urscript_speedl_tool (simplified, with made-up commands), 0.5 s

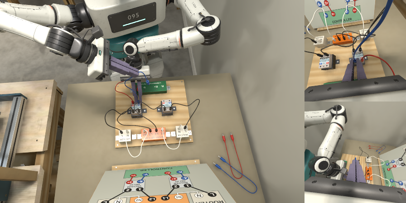R -76 594 375, 71 71 5, 7 0 -100, 2. L -84 845 380, 4 84 -54, -100 1 -7, 10. Base. Camera 930, -2 91 40, 100 2 0

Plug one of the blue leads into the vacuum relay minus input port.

right: speedl(in_tool([0.000, 0.000, 0.000, 0.00, 0.00, 0.00]), a=5)
right: rq_move(255)
left: speedl(in_tool([0.001, 0.001, -0.004, 0.00, 0.00, 0.00]), a=5)
left: rq_move(205)
set_base([0.000, 0.000, 0.000])
